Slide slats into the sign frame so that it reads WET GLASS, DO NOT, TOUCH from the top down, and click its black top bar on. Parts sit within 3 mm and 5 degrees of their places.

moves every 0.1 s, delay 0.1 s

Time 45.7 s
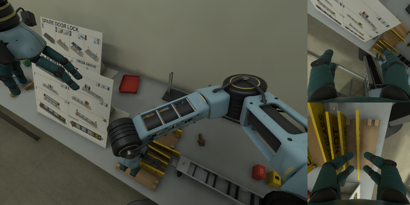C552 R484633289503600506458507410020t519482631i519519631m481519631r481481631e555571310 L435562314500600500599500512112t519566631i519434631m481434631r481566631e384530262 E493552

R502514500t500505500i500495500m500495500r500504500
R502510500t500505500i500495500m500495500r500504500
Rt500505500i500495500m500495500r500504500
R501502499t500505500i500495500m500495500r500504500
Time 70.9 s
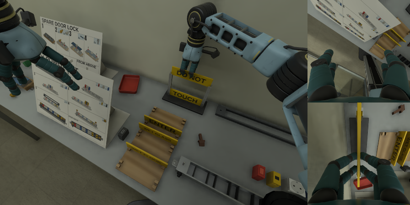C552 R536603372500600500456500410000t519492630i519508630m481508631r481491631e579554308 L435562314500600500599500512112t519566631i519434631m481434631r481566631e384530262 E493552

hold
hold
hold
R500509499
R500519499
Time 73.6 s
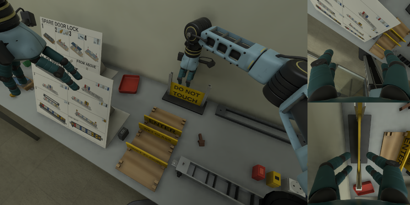C552 R535611372500600501456501410035t519474631i519526631m481526631r481475631e579559308 L435562314500600500599500512112t519566631i519434631m481434631r481566631e384530262 E493552

R481461472
R472481459
R466500451499501500500
R465511448
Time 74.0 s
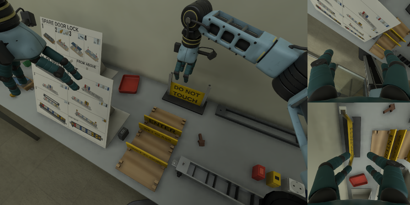C552 R528598362501600502456502410036t519474631i519526631m481526631r481474631e582554308 L435562314500600500599500512112t519566631i519434631m481434631r481566631e384530262 E493552

R464519448e499509500
R465523449e496509501
R465527450
R466528450
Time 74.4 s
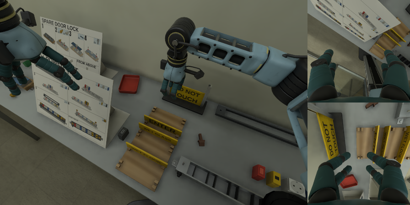C552 R516605344501600502455502411036t519474631i519526631m481526631r481474631e583556307 L435562314500600500599500512112t519566631i519434631m481434631r481566631e384530262 E493552

R466528451
R468529453
R473531460499500501500
R480533470
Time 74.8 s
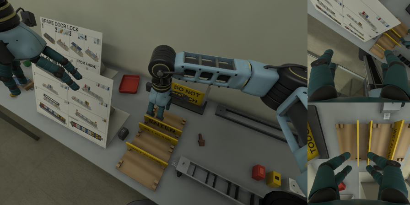C552 R503616326501600501455501411036t519474631i519526631m481526631r481474631e577563308 L435562314500600500599500512112t519566631i519434631m481434631r481566631e384530262 E493552

R488532481499501501500
R494527489
R498517495
R500508498
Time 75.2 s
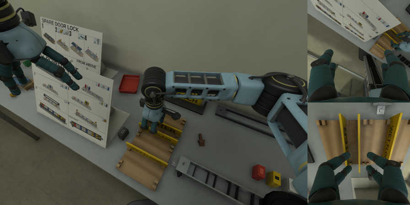C552 R500626321500600500454500411036t519474631i519526631m481526631r481474631e575567308 L435562314500600500599500512112t519566631i519434631m481434631r481566631e384530262 E493552

hold
hold
hold
R501507499t500505500i500496500m500495500r500505500
R501516499
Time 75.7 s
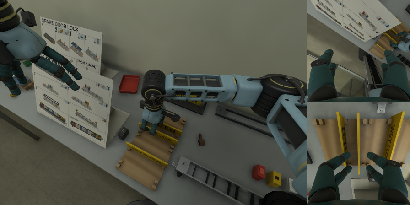C552 R499627321500600500454500411036t519474631i519526631m481526631r481474631e575568308 L435562314500600500599500512112t519566631i519434631m481434631r481566631e384530262 E493552

R501523499t500505500i500496500m500495500r500505500
R502524499t500505500i500496500m500495500r500505500
R501521499t500505500i500496500m500495500r500505500
R501518499t500505500i500496500m500495500r500505500
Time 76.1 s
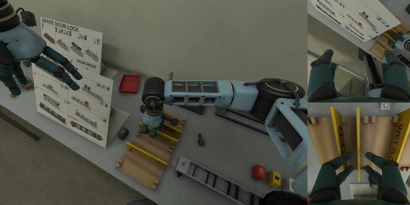C552 R500635321500600500454500411025t519481631i519522631m481520631r481480631e574571307 L435562314500600500599500512112t519566631i519434631m481434631r481566631e384530262 E493552

R501513499t500505500i500496500m500495500r500505500
R501508499t500505500i500496500m500495500r500505500
R501504499t500505500i500496500m500495500r500505500
Rt500505500i500496500m500495500r500505500
